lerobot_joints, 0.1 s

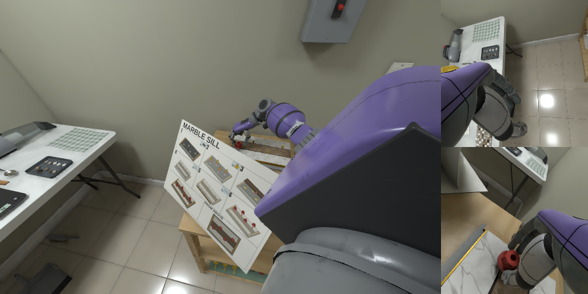R joints 37 59 3 55 88 -72 -66, 439 -566 60, 0 0 -100, 87 50 0, 35, tips 15 23 124, 24 72 126, 6 72 125, -10 40 63. L joints 137 20 -60 21 68 -116 -28, 559 292 503, -37 21 -91, -79 44 42, 30, tips 15 -24 125, 23 -69 125, 6 -69 125, -10 -40 66. Torso joints 471. Base. Head -49 41. Camera 122 -63 548, 50 -56 -66, -75 -66 0
{"right_j1.pos": 37.0, "right_j2.pos": 59.4, "right_j3.pos": 3.4, "right_j4.pos": 55.2, "right_j5.pos": 87.6, "right_j6.pos": -72.4, "right_j7.pos": -66.4, "right_grip.pos": 36, "right_thumb_x.pos": 14.6, "right_thumb_y.pos": 22.6, "right_thumb_z.pos": 124.0, "right_index_x.pos": 23.9, "right_index_y.pos": 71.8, "right_index_z.pos": 125.6, "right_middle_x.pos": 6.3, "right_middle_y.pos": 72.5, "right_middle_z.pos": 125.2, "right_ring_x.pos": -9.7, "right_ring_y.pos": 39.9, "right_ring_z.pos": 63.4, "left_j1.pos": 137.2, "left_j2.pos": 20.2, "left_j3.pos": -60.5, "left_j4.pos": 21.0, "left_j5.pos": 68.0, "left_j6.pos": -115.7, "left_j7.pos": -27.7, "left_grip.pos": 31, "left_thumb_x.pos": 15.2, "left_thumb_y.pos": -24.4, "left_thumb_z.pos": 124.6, "left_index_x.pos": 23.4, "left_index_y.pos": -69.1, "left_index_z.pos": 124.9, "left_middle_x.pos": 5.9, "left_middle_y.pos": -69.2, "left_middle_z.pos": 125.2, "left_ring_x.pos": -10.1, "left_ring_y.pos": -40.2, "left_ring_z.pos": 65.8, "t1.pos": 471.0, "forward.pos": 0.0, "left.pos": 0.0, "turn_left.pos": 0.0, "pan.pos": -48.6, "tilt.pos": 41.3}

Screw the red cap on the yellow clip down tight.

{"right_j1.pos": 53.7, "right_j2.pos": 57.3, "right_j3.pos": -5.2, "right_j4.pos": 38.8, "right_j5.pos": 86.0, "right_j6.pos": -83.8, "right_j7.pos": -87.1, "right_grip.pos": 37, "right_thumb_x.pos": 14.7, "right_thumb_y.pos": 22.3, "right_thumb_z.pos": 124.0, "right_index_x.pos": 23.9, "right_index_y.pos": 72.0, "right_index_z.pos": 125.6, "right_middle_x.pos": 6.3, "right_middle_y.pos": 71.5, "right_middle_z.pos": 125.2, "right_ring_x.pos": -9.7, "right_ring_y.pos": 39.8, "right_ring_z.pos": 65.9, "left_j1.pos": 137.1, "left_j2.pos": 20.3, "left_j3.pos": -60.4, "left_j4.pos": 21.2, "left_j5.pos": 68.0, "left_j6.pos": -115.8, "left_j7.pos": -27.6, "left_grip.pos": 31, "left_thumb_x.pos": 15.4, "left_thumb_y.pos": -24.1, "left_thumb_z.pos": 124.7, "left_index_x.pos": 23.4, "left_index_y.pos": -69.1, "left_index_z.pos": 124.9, "left_middle_x.pos": 5.9, "left_middle_y.pos": -69.4, "left_middle_z.pos": 125.8, "left_ring_x.pos": -10.1, "left_ring_y.pos": -40.2, "left_ring_z.pos": 65.9, "t1.pos": 471.0, "forward.pos": -0.1, "left.pos": 0.0, "turn_left.pos": 0.0, "pan.pos": -48.4, "tilt.pos": 41.3}
